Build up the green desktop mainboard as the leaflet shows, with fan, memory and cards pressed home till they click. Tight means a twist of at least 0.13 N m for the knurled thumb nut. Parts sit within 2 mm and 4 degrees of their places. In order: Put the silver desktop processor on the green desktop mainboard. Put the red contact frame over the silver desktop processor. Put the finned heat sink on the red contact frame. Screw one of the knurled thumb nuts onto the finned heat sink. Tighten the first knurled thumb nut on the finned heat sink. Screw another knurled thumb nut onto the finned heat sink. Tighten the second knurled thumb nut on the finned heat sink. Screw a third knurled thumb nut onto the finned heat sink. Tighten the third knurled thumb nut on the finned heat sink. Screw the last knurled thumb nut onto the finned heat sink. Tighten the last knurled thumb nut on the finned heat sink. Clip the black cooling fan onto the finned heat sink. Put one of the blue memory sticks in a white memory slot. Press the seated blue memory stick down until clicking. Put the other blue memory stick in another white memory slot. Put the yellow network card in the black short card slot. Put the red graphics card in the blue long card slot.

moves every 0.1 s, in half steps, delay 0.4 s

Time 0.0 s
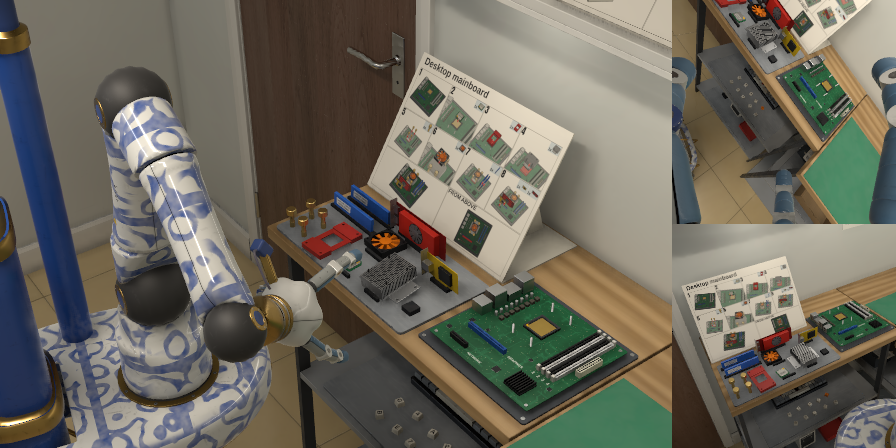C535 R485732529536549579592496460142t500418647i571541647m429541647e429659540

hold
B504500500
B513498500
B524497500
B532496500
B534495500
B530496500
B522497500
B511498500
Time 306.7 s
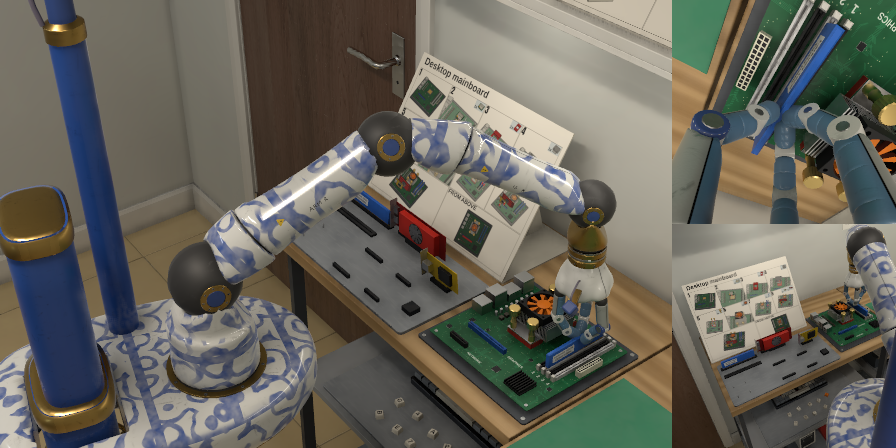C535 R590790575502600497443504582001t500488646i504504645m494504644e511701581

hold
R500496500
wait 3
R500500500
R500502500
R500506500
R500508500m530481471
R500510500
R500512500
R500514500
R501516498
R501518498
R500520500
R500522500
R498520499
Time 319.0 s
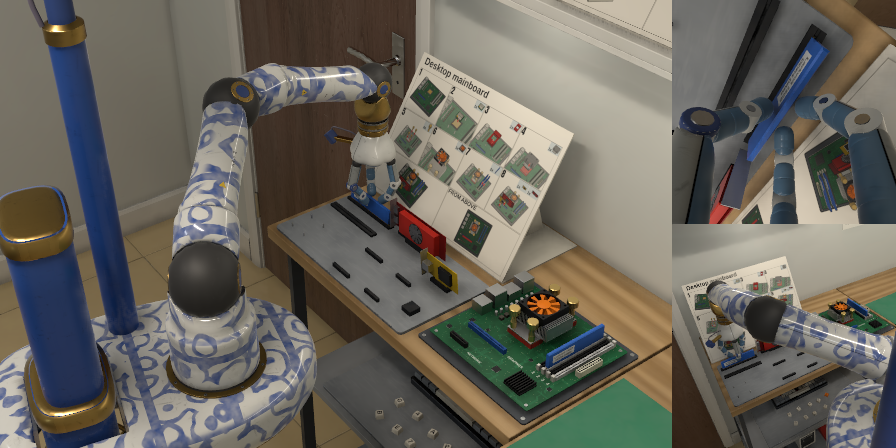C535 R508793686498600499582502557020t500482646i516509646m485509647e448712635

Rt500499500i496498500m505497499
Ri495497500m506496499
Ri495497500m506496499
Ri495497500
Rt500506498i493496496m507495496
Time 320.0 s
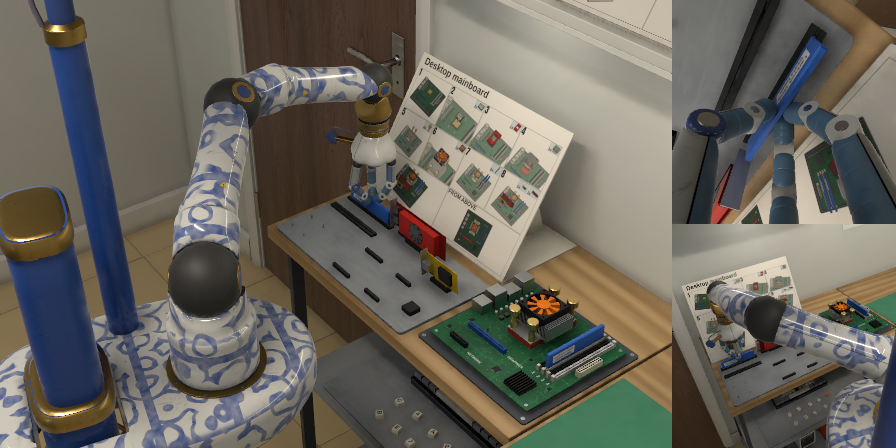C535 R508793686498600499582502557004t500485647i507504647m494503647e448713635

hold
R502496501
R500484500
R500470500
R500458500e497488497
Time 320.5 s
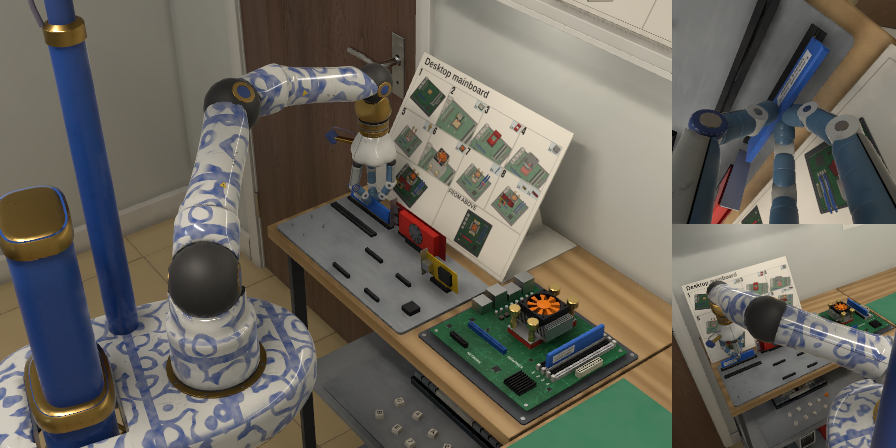C535 R508793686498600499582502557000t500487646i505503646m496503646e448713635

R500448500
R500436500
R504426495500498500500
R518430475502490501500
R533442451501482503500
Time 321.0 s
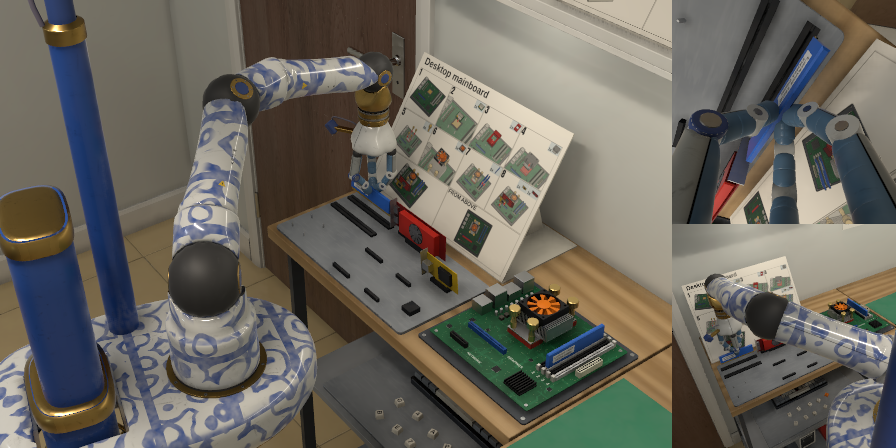C535 R508786686498600499582502557000t500487645i505503646m496503646e448711634

R548460432501476503500e513466480
R554476423500474500500
R557486418500474500500
R557490416502472501500
R557494416502472501500
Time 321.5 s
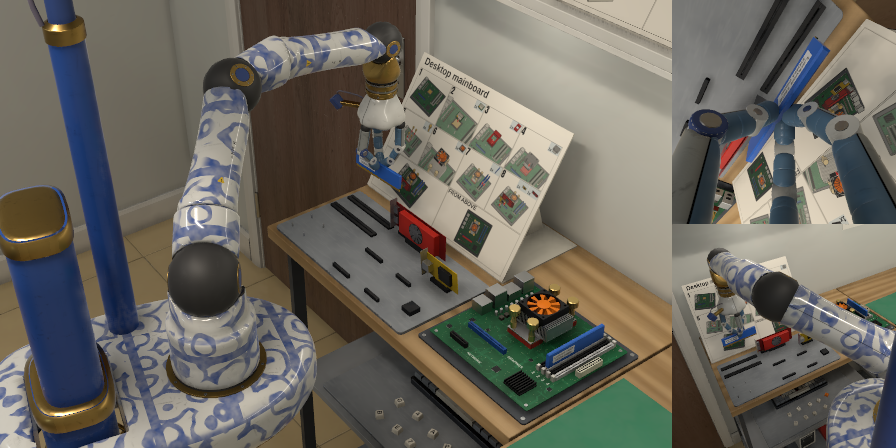C535 R513769679498600500577502564000t500487645i505503646m496503646e450701630

R557496418501472498500e530480478
R557496418501470498500e531484479
R557498418500468500500e537484475
R557498416502468501500e543486473
R557498418503468499500
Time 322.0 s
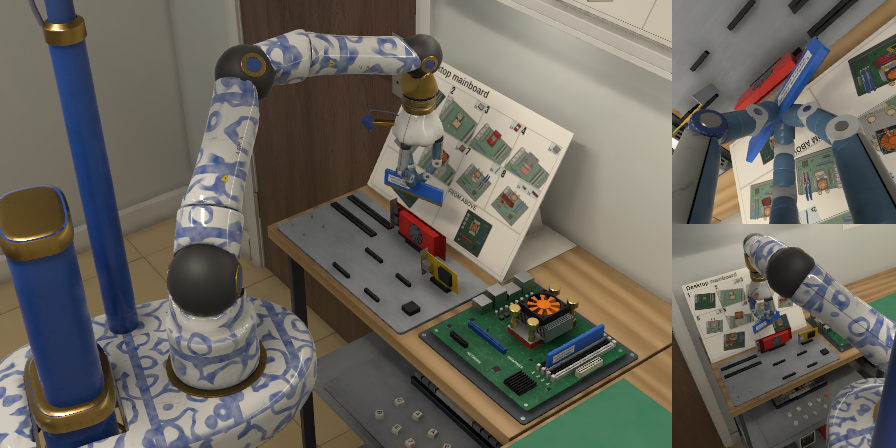C535 R528766657497600502557500582000t500487645i505503646m496503646e456692623

R557500418503468499500
R557500418503466499500
R557502416501466498500e550500472
R557502418501466498500e550504472
R557502418503468499500e554504467
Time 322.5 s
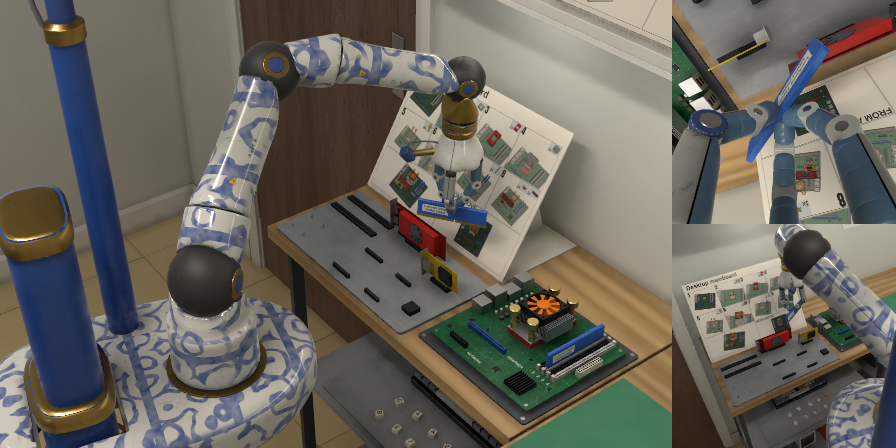C535 R544765634497600503530498595000t500487645i505503646m496503646e467688616

R557504416503468499500e556506464
R557506416503468499500e557510462
R557506418503468499500e555514461
R557508418503468497500e554518458
R557510418503470497500
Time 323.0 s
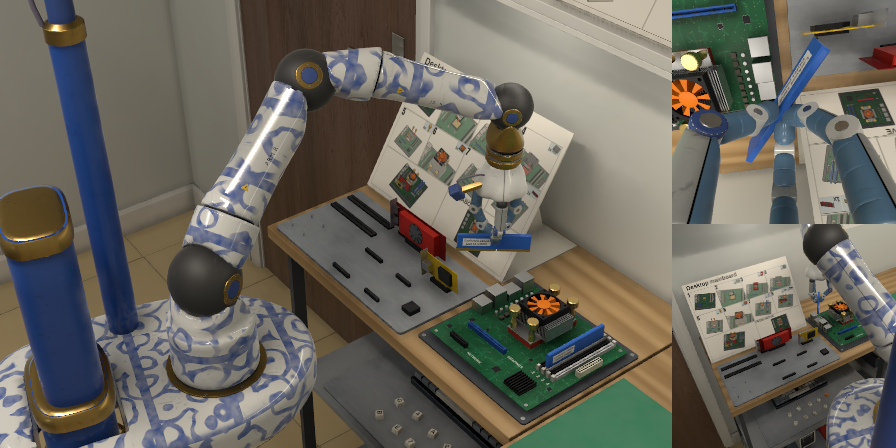C535 R560766612496600504499496600000t500487645i505503646m496503646e481687607

R557514418503472497500
R556516420502472496500
R553524425502474496500
R549532430503476497500
R540540441503480499500e543542462
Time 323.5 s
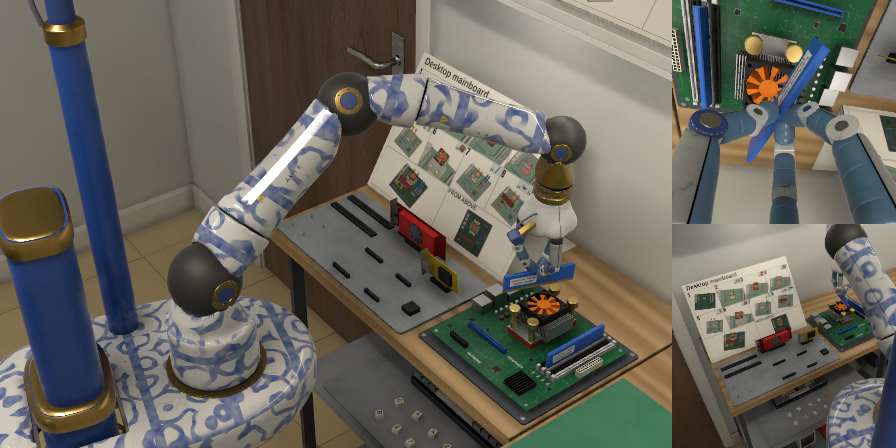C535 R575768589495600506470493595000t500487645i505503646m496503646e497692595

R528546458501484498500e532540477
R517550477501486498500
R507546490502490496500
R502536495501494498500
R500526500
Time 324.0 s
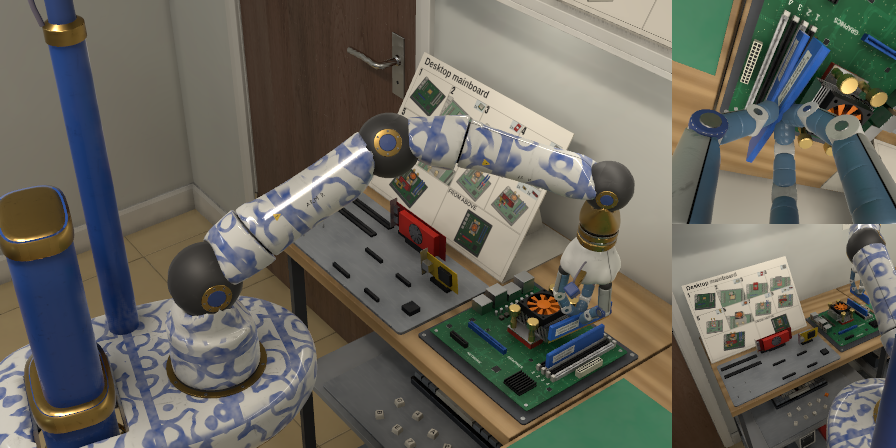C535 R588777570494600507449491586000t500487645i505503646m496503646e511702581

R500514500
R499504502501500498500
hold
hold
hold
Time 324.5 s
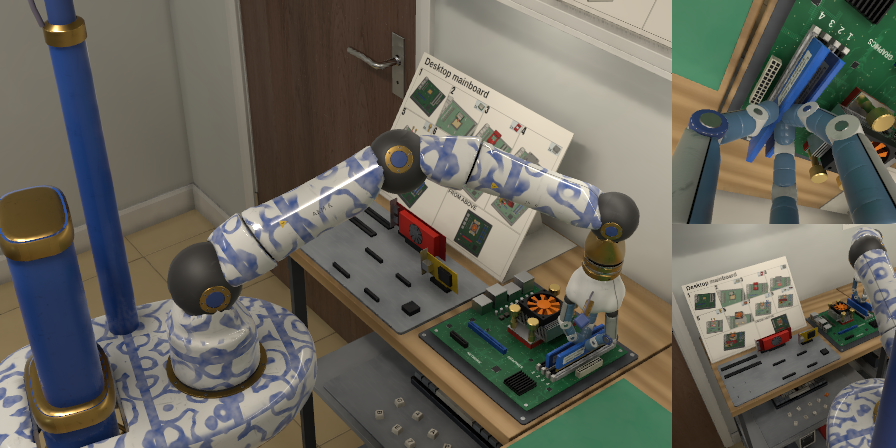C535 R590787568494600507443491582000t500487645i505503646m496503646e515708579

R500500500499502497500
R500504500497502497500
R499506502497502497500
R500506500
R500506500
R500506500
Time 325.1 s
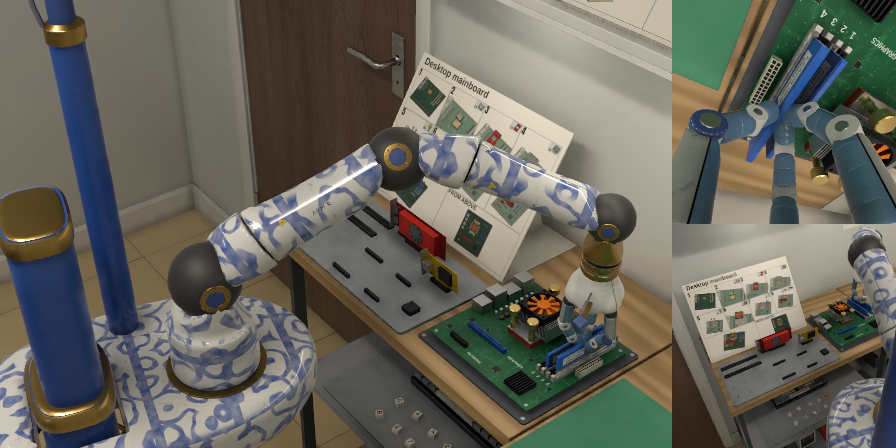C535 R590788568496600507444492582000t500487645i505503646m496503646e515707580

R500506500
R500508500
R500510500
R500510500
R500512500
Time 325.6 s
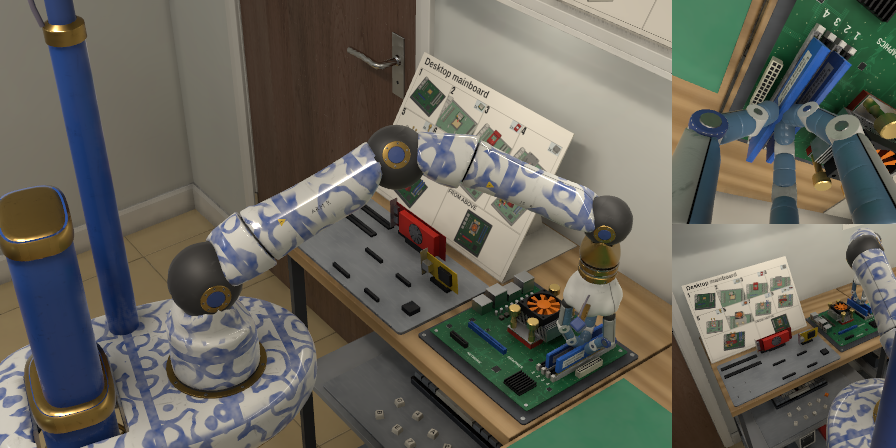C535 R590789568498600506444494583000t500487645i505503646m496503646e514707581

R500514500
R500514500
R500516500
R500518500
R500518500
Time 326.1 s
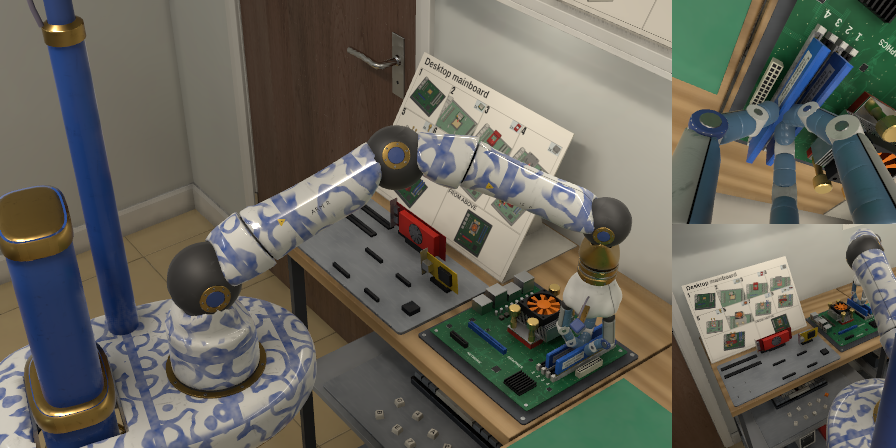C535 R590790568498600506444494583000t500487645i505503646m496503646e514707581

R499520502
R499522502
R500522500
R500524500
R500526500
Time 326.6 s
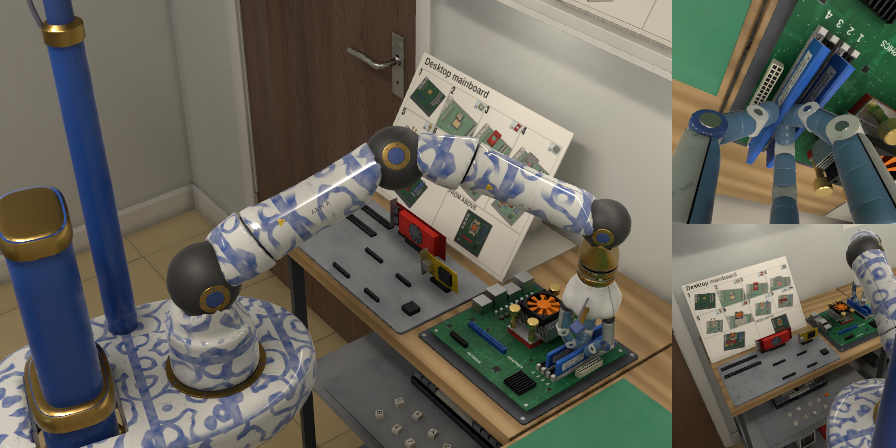C535 R590791568498600506444494583000t500487645i505503645m496503646e514707581

R499528502
R499530502
hold
hold
R500526500
R500522500
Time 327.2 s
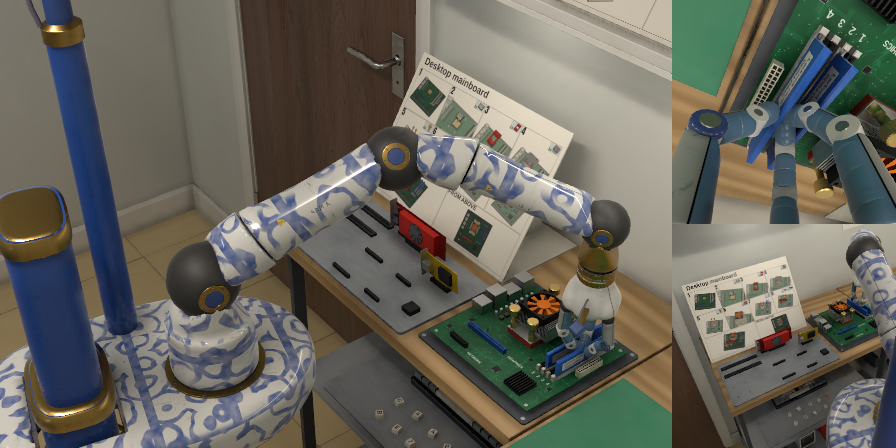C535 R590791568499600506444494583000t500488645i505503645m496503646e515708581

R500518500
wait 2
R500518500t500515492i481489486m520488485
R501518498t500501500i499500500m501500500
Rt500499500i501500500m499500500
Rt500498500i501500500m499500500
Rt500498499i501500499m499500499
hold
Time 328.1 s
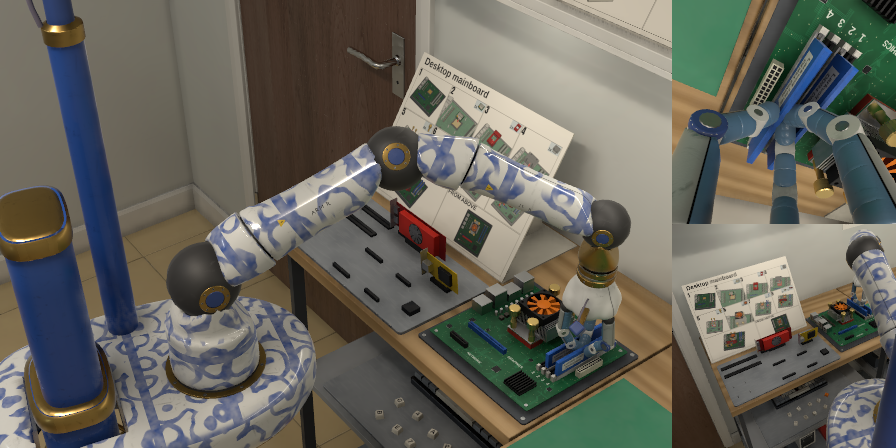C535 R590791568498600506444494583000t500488645i505504645m496504646e515708581

R500500500t500499500i502501500m499500499
R500478500497504497500t500493501i511506501m491505500
R498452504495508491500t500491502i513507501m488506500e477468522
R491444509492514483500t500494501i513507501
R485452515488520477500t500499501i504502501m496502501
